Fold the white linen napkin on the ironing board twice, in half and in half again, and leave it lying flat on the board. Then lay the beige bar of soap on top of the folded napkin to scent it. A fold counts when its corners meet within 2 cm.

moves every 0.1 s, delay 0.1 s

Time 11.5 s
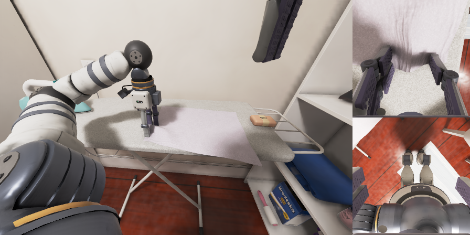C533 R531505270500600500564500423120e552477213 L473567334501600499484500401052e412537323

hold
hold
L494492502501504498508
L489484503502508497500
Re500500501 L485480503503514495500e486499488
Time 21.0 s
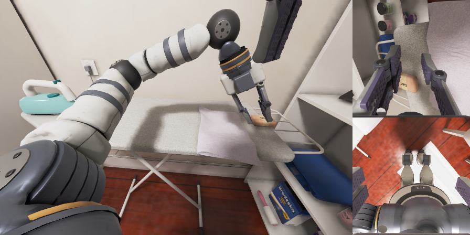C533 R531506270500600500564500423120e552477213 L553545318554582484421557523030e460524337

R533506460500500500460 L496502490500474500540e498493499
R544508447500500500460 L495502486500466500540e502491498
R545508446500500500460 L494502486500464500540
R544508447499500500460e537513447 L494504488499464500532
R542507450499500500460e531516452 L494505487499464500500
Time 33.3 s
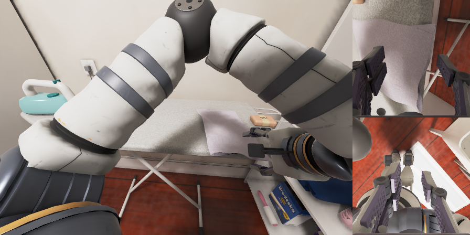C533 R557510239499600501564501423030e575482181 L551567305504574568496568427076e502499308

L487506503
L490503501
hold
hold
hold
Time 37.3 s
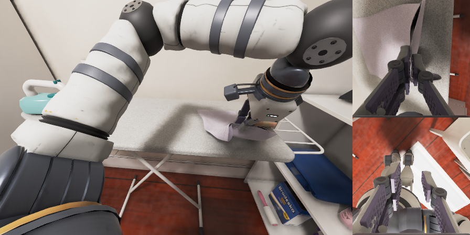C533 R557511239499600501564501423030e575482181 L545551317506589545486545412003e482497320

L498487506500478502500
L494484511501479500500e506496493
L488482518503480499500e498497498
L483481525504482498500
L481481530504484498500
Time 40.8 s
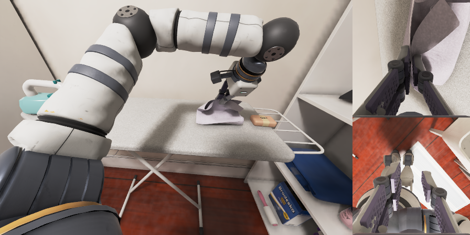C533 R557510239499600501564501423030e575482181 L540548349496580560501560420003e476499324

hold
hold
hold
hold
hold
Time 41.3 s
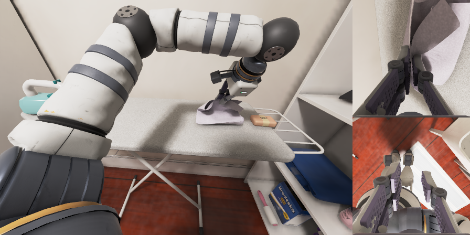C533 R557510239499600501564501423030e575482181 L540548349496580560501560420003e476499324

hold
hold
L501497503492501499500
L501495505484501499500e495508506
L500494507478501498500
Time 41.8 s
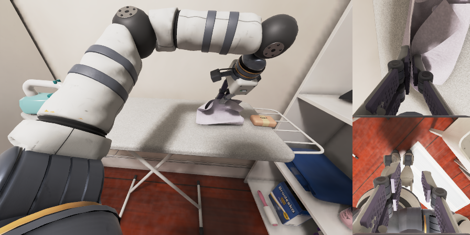C533 R557510239499600501564501423030e575482181 L540547350497585552501552414003e475500325

L500495506479500498500
L501494506479500498500
L501496505479501499500
L501497506479501499500
L501498505479500499500
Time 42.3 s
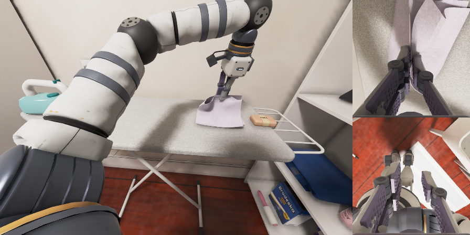C533 R557510239500600501564501423030e575482181 L540544353499598517501517402003e477504327

L501498505479499499500
L501498505479500500500
L501498505480500500500
L500501503483499500500
L500500502490499500500
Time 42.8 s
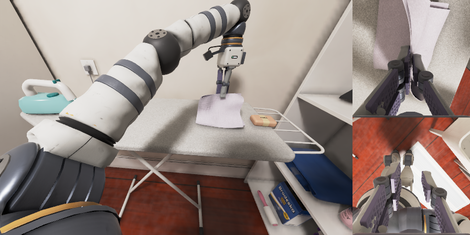C533 R556510239500600501564501423030e575482181 L541543355500598483501483402003e493509323

L500499501497500500500
hold
hold
hold
hold
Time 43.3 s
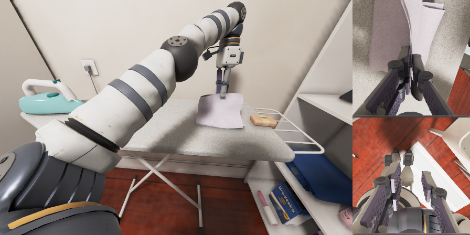C533 R557510239499600501564501423030e575482181 L541543355500598480501480402003e498511320

L500500500
hold
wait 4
L502509506502504500500e509506496
L504519512504508500500e510511497
L506526515505511500500e509514499
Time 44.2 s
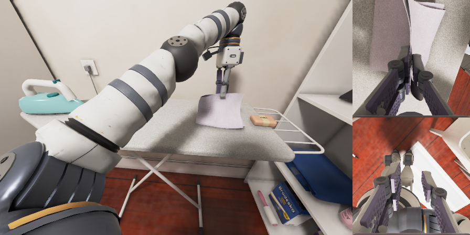C533 R557510239500600501564501423030e575482181 L541545356500598481498481402003e500513319

L506526514505510500500e505513501
Re500501500 L506526513505510499500e495506507
L505526510504509499500e487501511
L503518506
hold
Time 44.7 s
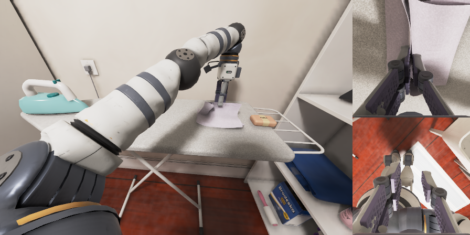C533 R557510239499600501564501423030e575482181 L544558362497599489482488402003e499516322

hold
L500500500
hold
hold
hold
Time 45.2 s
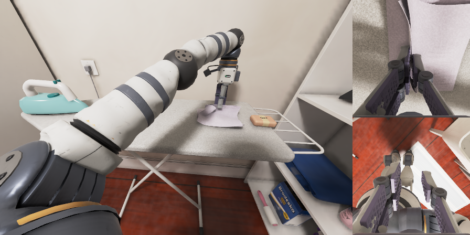C533 R557511239499600501564501423030e575483181 L544559362498599489481489402003e498517322

L498490496500497500500
L496480492499494501500
L494473488498491501500
L494473487496491501500
L495477489495492500500
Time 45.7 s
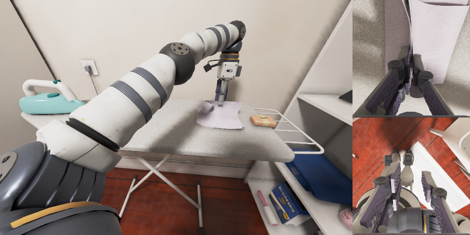C533 R557511239499600501564501423030e575483181 L543553360498599488488488401003e496513322

L495484489493493501500
L496487490494493501500e516505491
L498490493e513504493
L499493496e505501496
Le501500499
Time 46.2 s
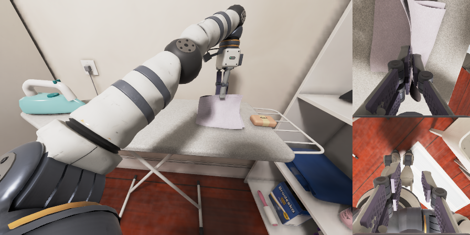C533 R557510239499600500564501423030e575482181 L541544355500598480500480402003e500511318

hold
hold
hold
L502506504501502500500e504505499
Re500501500 L503510507504505499518e492492502
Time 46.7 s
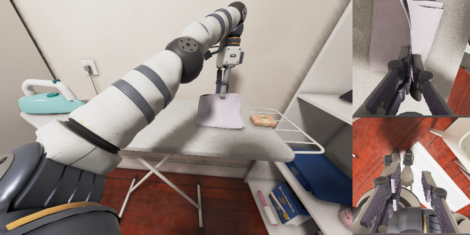C533 R556510239499600501564501423030e575482181 L541544355500598480499480402003e501512318

L504515508506507499500e480481505
L502515507507507499540
L501516506507506499540
L502511505509506498540
L501509504509504498500
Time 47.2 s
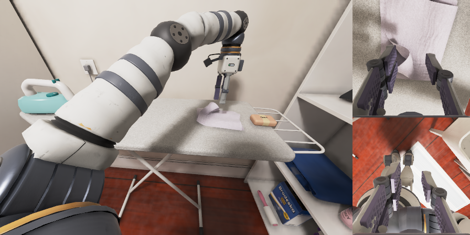C533 R556510239499600501564501423030e575482181 L542550358499600492488492401058e492503319

L500505502510502498500
L501498502510501498500
L501491500510501498500
L502481497510500498500
L503474494510500499500
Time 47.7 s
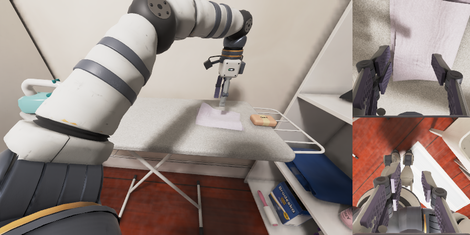C533 R556510239499600500564501423030e575482181 L542548358502600509485509401060e485494317

L503478494507500499500
L501489496
hold
hold
hold
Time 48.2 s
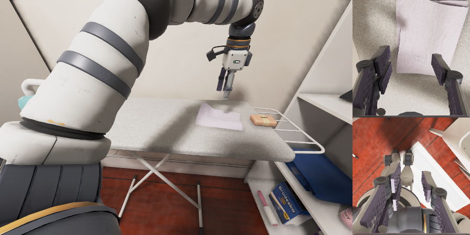C533 R556510239499600500564501423030e575482181 L543543357503599515486515402060e484490313

L521510501504498500460
L539520502509495500460
L546527502512494499460
L537527502512494499500
L523527502510495498500
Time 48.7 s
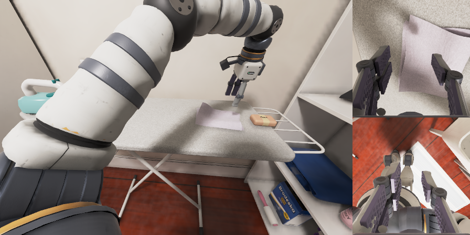C533 R556510239499600501564501423030e575482181 L557551358501596527492527404054e497496310

L512528503507497498460
L504528503504498499467
L499527504
L498517503
L499508501
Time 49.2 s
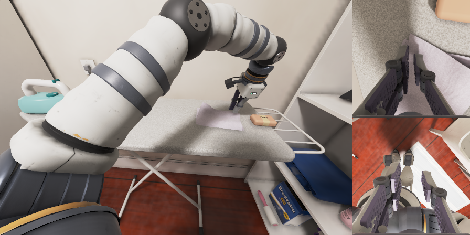C533 R556510239499600501564501423030e575482181 L560564359501594534496534406000e500499310

L500501500
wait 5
L500501500
hold
L500502500
L499502502
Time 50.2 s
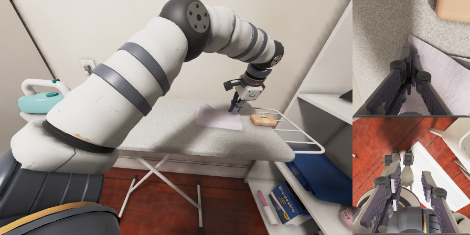C533 R556510239499600501564501423030e575482181 L560564359501594534496534406000e500499310

L498502505
L496502508
L496502509
L497501507
L499500504
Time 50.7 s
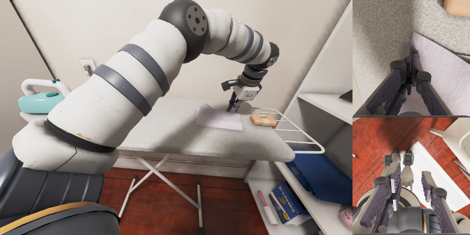C533 R556510239499600501564501423030e575482181 L558565362501594534496534406000e499500311

hold
L500500500
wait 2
L501500498
L502500495
L502500494
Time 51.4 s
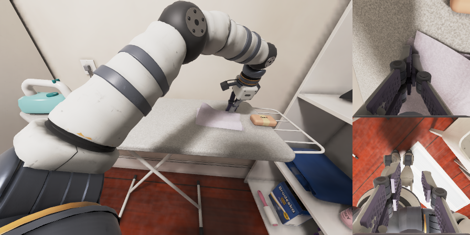C533 R556510239499600501564501423030e575482181 L559565362501594534496534406000e499500311

L502501494
L501502497
L501503499
L500503500
L500504500
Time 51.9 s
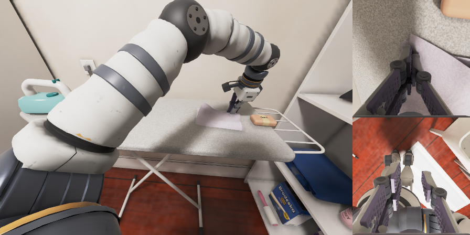C533 R556510239499600501564501423030e575482181 L559566360501594534496534406000e500499311

L500504500
L500500500
hold
hold
hold
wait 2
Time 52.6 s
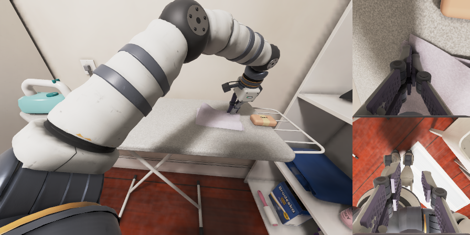C533 R556510239499600501564501423030e575482181 L559566360501594534496534406000e500499311

hold
L499501503
L498501505
L497501506
L497501506
L497501507
L497502506
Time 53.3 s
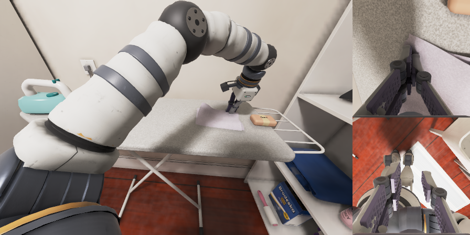C533 R556510239499600501564501423030e575482181 L558566363501594534496534406000e499500312

hold
L499501502
hold
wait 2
L500490500
L501478500500501499540
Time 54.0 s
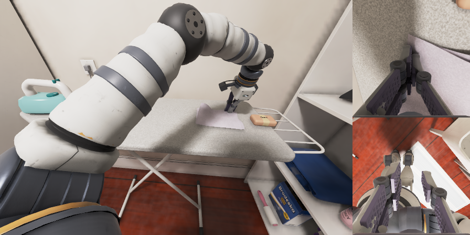C533 R556510239499600501564501423030e575482181 L557566364501594533496533406000e499500312

L507465494497503495540
L513460486493504491540
L522459477490506488540
L529465470488506486540
L533479468488507486540
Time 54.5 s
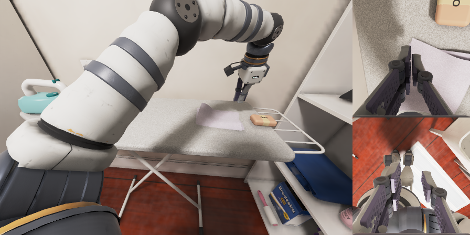C533 R556510239499600501564501423030e575482181 L565548356517596522493523403020e496496311

L533494470488507486540
L535509471488507485540
L534516473488506486533
L523514482492504491500
hold
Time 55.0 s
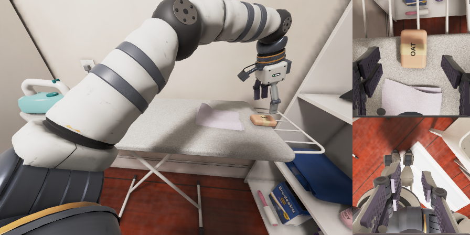C533 R556510239499600501564501423030e575482181 L580549343537593503487508401087e497498312

L502502499499501498500
L500500500
hold
L502510502
L503528505500501500500
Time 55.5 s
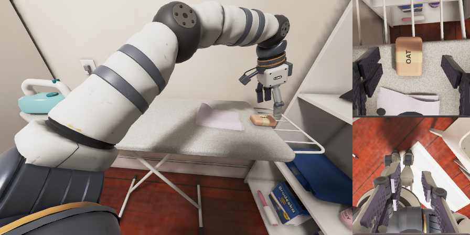C533 R556510239499600501564501423030e575482181 L581551343540592501486507401087e497500314

L505539506
L507537504
L507524501
L504511500500500500500
hold
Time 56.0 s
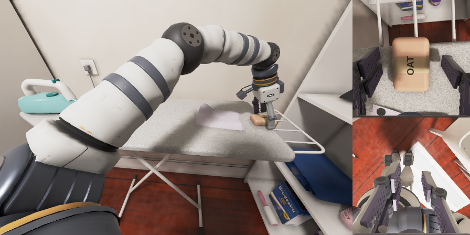C533 R556510239499600501564501423030e575482181 L584565344540592500485507401087e500506316

hold
L500500499500500500460
L500500500500500500460
L500500500500500500460
hold
hold
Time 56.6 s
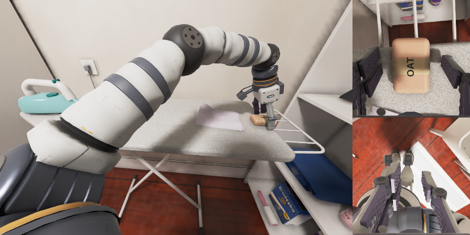C533 R556510239499600501564501423030e575482181 L584565344540592500485507401086e500506316

L500500500500500500462
hold
hold
hold
hold
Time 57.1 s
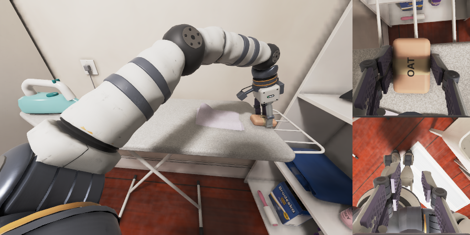C533 R556510239499600501564501423030e575482181 L584565344540592500485507401054e500506316

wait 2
L499490499
L497480498
L495474496
L491478495
L482482497500501500500
